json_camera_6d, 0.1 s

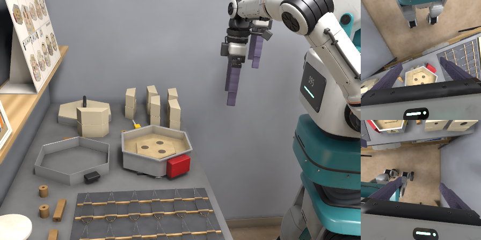R 280 -229 1311, -7 92 40, 8 -39 92, 128. L 157 -82 1077, -7 91 40, -8 39 -92, 128. Base. Camera 1493, 7 -91 -40
{"right": {"position": [0.280, -0.229, 1.311], "rotation": [-0.994, -0.096, 0.045, 0.079, -0.390, 0.917], "gripper": 0.128}, "left": {"position": [0.157, -0.082, 1.077], "rotation": [0.994, 0.095, -0.045, -0.079, 0.394, -0.916], "gripper": 0.128}, "base": [0.000, 0.000, 0.000]}

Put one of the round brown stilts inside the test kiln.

{"right": {"position": [0.280, -0.229, 1.310], "rotation": [-0.995, -0.094, 0.045, 0.079, -0.393, 0.916], "gripper": 0.128}, "left": {"position": [0.157, -0.081, 1.076], "rotation": [0.994, 0.095, -0.045, -0.079, 0.396, -0.915], "gripper": 0.128}, "base": [0.000, 0.000, -0.024]}
